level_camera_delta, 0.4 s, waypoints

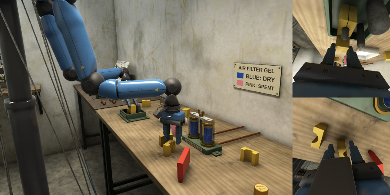R 93 396 893, -1 100 0, 80 0 -60, 45. L -101 357 1347, 24 81 -54, 91 0 41, 34. Base. Camera 451, -1 23 97, 100 5 0

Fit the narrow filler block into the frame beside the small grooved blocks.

R500507500500500500500 L499525500500500500466
